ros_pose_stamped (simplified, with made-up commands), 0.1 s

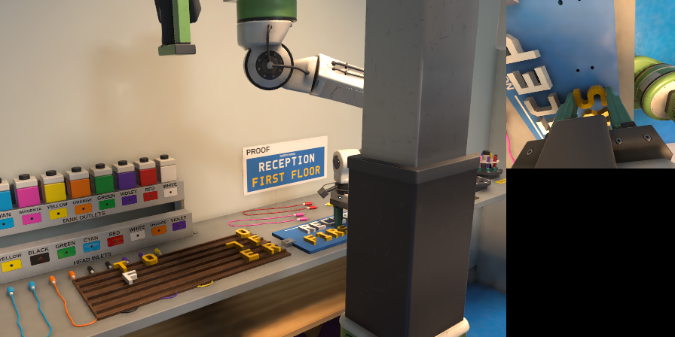R 427 -374 876, 0 0 -100, -100 0 0, 49. Base. Camera -552 637 1406, 81 -54 -23, -56 -83 -2
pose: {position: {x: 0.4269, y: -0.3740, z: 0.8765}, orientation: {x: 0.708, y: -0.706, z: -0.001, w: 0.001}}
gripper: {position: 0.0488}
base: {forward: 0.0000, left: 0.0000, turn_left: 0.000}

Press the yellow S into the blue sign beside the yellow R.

pose: {position: {x: 0.4270, y: -0.3740, z: 0.8782}, orientation: {x: 0.708, y: -0.706, z: -0.001, w: 0.001}}
gripper: {position: 0.0639}
base: {forward: -0.0001, left: 0.0002, turn_left: 0.000}
